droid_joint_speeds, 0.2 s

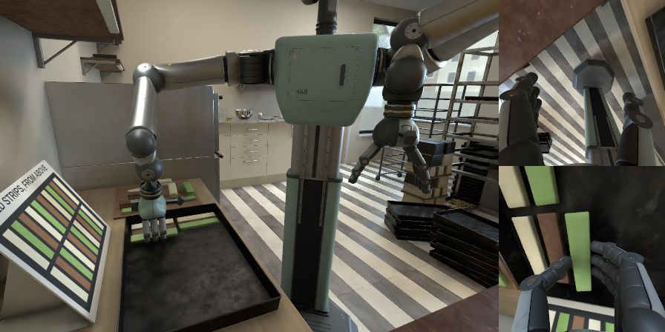R joints 78 67 -115 97 -66 -11 82, 373 -470 33, -17 -13 -98, 76 61 -21, 28, tips 0 -24 145, 23 21 147, 0 21 146, -23 21 147. L joints 126 38 -125 140 -62 10 -84, 360 174 276, 0 0 -100, 0 -100 0, 126, tips 0 76 145, 23 -74 147, 0 -74 147, -23 -74 147. Torso joints 838. Base. Camera 1014 14 472, -93 -25 -27, -27 96 2

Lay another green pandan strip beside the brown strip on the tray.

[-0.06, -0.05, -0.01, -0.08, 0.07, 0.00, -0.02, 0.77, 0.000, -0.005, 0.000, 0.000, 0.005, 0.000, 0.000, 0.005, 0.000, 0.000, 0.005, 0.000, 0.00, 0.00, 0.00, 0.00, 0.00, 0.00, 0.00, 0.00, 0.000, 0.000, 0.000, 0.000, 0.000, 0.000, 0.000, 0.000, 0.000, 0.000, 0.000, 0.000, 0.000, 0.000, 0.000, 0.00]
